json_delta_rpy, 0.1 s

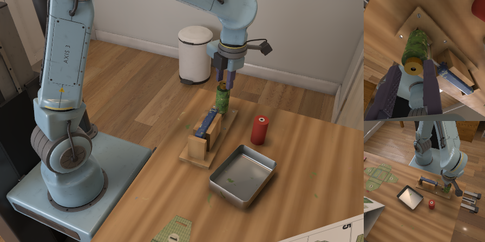R 386 288 945, -1 -1 -100, 83 -56 0, 32. Camera 559 -365 1419, -32 67 -67, 91 42 -1

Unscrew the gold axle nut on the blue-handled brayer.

{"arm": {"position": {"x": -0.3, "y": 0.0, "z": -0.9}}}
